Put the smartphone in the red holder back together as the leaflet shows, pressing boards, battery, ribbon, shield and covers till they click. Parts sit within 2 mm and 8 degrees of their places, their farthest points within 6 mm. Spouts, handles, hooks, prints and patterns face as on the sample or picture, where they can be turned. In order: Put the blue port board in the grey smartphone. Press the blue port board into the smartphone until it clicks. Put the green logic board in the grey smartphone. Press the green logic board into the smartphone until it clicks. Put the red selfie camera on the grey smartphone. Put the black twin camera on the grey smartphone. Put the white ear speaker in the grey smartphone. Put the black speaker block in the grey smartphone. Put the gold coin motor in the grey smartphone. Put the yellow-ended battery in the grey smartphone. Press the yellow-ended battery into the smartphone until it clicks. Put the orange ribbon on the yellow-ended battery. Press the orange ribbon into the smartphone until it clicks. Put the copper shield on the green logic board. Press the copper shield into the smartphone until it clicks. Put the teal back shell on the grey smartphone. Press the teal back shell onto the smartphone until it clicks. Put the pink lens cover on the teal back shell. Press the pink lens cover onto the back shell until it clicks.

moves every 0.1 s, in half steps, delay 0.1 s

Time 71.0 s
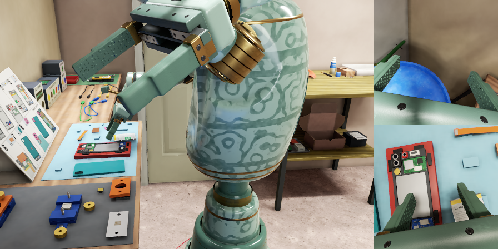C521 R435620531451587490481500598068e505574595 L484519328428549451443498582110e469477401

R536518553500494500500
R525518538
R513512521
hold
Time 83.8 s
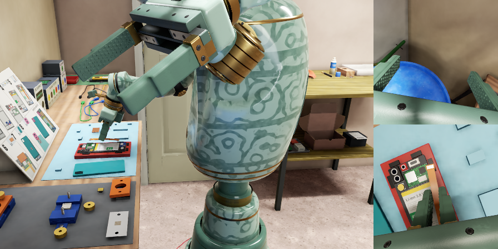C521 R430621524464593501502500600012e496584577 L484519328428549451443498582110e469477401

R511504489500484500500
hold
R502500500498500500500
hold
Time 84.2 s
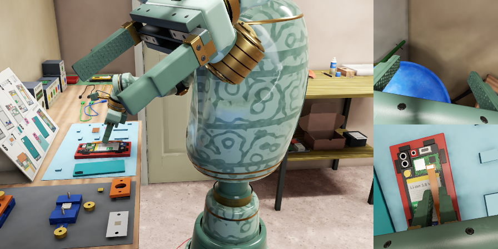C521 R432622521464593496488500599012e498584579 L484519328428549451443498582110e469477401

hold
R500504500
R500510500
R500510500
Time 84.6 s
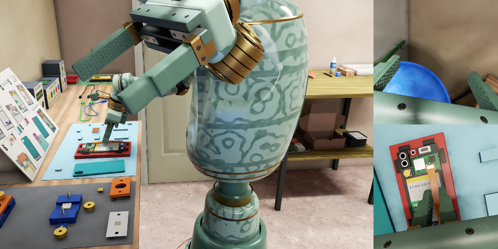C521 R432623521464593495489501599012e498584579 L484519328428549451443498582110e469477401

R500504500500500502510
R500502500500500502505
R502500500
hold
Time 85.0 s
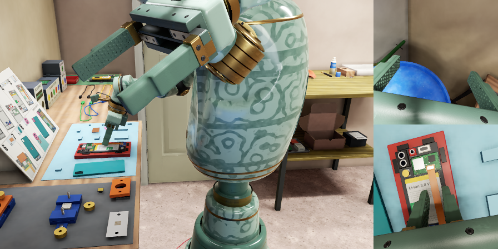C521 R432624521464593495489501599020e499584579 L484519328428549451443498582110e469477401

hold
hold
hold
hold
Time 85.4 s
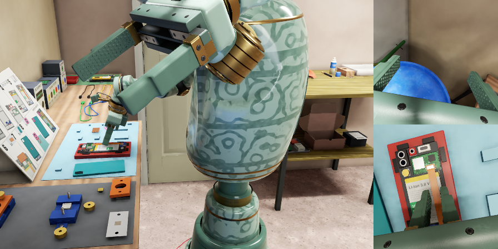C521 R432624521464593495489500599017e499584579 L484519328428549451443498582110e469477401

R498492500
R496488500500500500483
R496490498
hold
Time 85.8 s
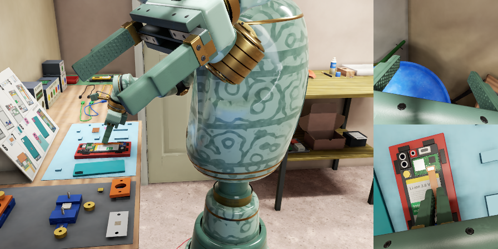C521 R432623521464593495489500599000e498584579 L484519328428549451443498582110e469477401

hold
hold
R502504502
R502510500
R500514500
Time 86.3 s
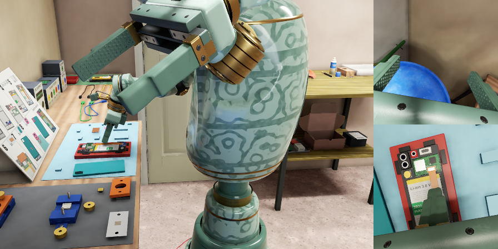C521 R432623521464593495489500599000e498584579 L484519328428549451443498582110e469477401

R500514500
hold
hold
hold
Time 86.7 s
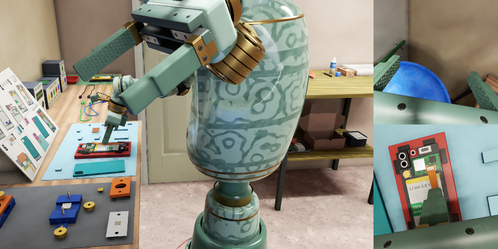C521 R432624521463593495489500599000e498584578 L484519327428549451443498582110e469477401

R500496502e500504494
R498484504
R489476521
R479480545500498504500
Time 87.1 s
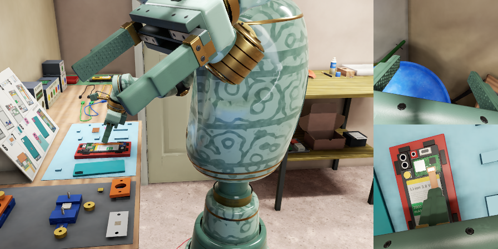C521 R431622521464593495489501599000e498585578 L484519328428549451443498582110e469477401

R470486564499498508500
R463492578499498508540
R458498581499498508540
R458502581499496510540
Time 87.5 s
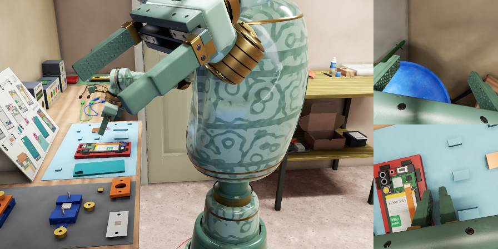C521 R423620538459591494487500599040e501578588 L484519328428549451443498582110e469477401

R460506581499496510514
R460508581497498508500e518484525
R463512576497498508500
R467514566499498508500
